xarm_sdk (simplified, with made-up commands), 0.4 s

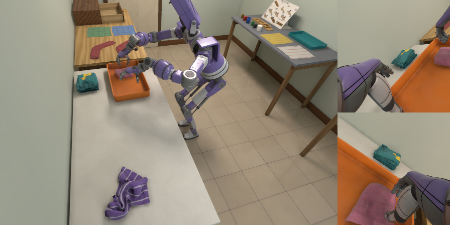R 633 -148 98, 0 0 -100, 100 0 0, 47, tips 15 16 124, 21 78 125, 4 78 125, -13 79 121. L 625 152 153, 25 -8 -97, -91 33 -26, 96, tips 15 12 123, 21 -106 124, 4 -106 126, -13 -107 122. Base. Camera 735 1362 1034, -23 -66 -71, -96 28 5
right.set_servo_cartesian([633.3, -148.3, 97.5, 179.9, -0.1, 90.3])
right.set_gripper_position(413)
right.move_thumb(15.1, 16.0, 124.2)
right.move_index(20.8, 77.6, 125.1)
right.move_middle(4.2, 77.7, 125.3)
right.move_ring(-12.8, 78.8, 121.5)
left.set_servo_cartesian([625.3, 151.8, 153.1, -164.9, 0.3, -109.6])
left.set_gripper_position(850)
left.move_thumb(15.1, 12.3, 122.8)
left.move_index(21.2, -106.0, 124.1)
left.move_middle(3.7, -106.0, 125.7)
left.move_ring(-12.6, -107.1, 121.7)
base.move(0.0, 0.0, 0.0)

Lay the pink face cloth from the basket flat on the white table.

right.set_servo_cartesian([632.2, -147.6, 88.9, 179.9, -0.1, 90.3])
right.set_gripper_position(414)
right.move_thumb(15.2, 16.6, 124.6)
right.move_index(21.3, 77.2, 125.5)
right.move_middle(3.9, 77.3, 125.5)
right.move_ring(-12.8, 78.6, 121.4)
left.set_servo_cartesian([625.4, 151.8, 153.1, -165.0, 0.3, -109.5])
left.move_thumb(15.1, 12.7, 123.5)
left.move_index(21.2, -105.9, 124.2)
left.move_middle(3.7, -106.2, 125.7)
left.move_ring(-12.6, -106.5, 121.6)
base.move(-0.2, 0.0, 0.0)
